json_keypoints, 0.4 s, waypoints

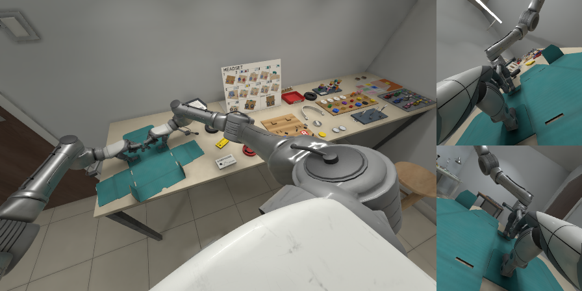R 711 -35 29, 0 56 -83, 1 83 56, 25, tips 15 21 122, 17 77 123, 7 47 81, -11 43 71. L 711 33 30, -1 -56 -83, 1 83 -56, 24, tips 15 -22 122, 17 -77 123, 6 -47 80, -11 -43 71. Base. Camera 122 -44 626, 53 -36 -76, -56 -83 0
{"right": {"points": [711.2, -102.8, 128.7, 711.2, -53.9, 16.9, 711.5, -17.0, 42.0], "thumb": [14.9, 21.4, 122.2], "index": [17.1, 77.1, 122.7], "middle": [6.7, 47.2, 80.6], "ring": [-10.9, 43.4, 71.0]}, "left": {"points": [711.8, 100.6, 129.0, 711.3, 50.9, 17.7, 710.8, 14.8, 42.3], "thumb": [15.1, -22.4, 122.2], "index": [16.9, -77.5, 123.4], "middle": [6.5, -47.0, 79.9], "ring": [-10.7, -43.2, 71.5]}, "base": [0.0, 0.0, 0.000]}

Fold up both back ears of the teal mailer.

{"right": {"points": [710.9, -101.4, 140.3, 710.8, -57.6, 25.9, 711.3, -15.7, 52.7], "thumb": [13.9, 18.4, 122.6], "index": [16.2, 82.5, 123.6], "middle": [6.4, 47.2, 80.0], "ring": [-10.9, 43.6, 71.4]}, "left": {"points": [711.5, 98.9, 140.8, 711.6, 54.5, 26.7, 710.8, 13.7, 52.9], "thumb": [15.1, -19.4, 122.2], "index": [17.0, -81.9, 123.3], "middle": [6.4, -47.7, 80.0]}, "base": [0.1, 0.0, 0.000]}
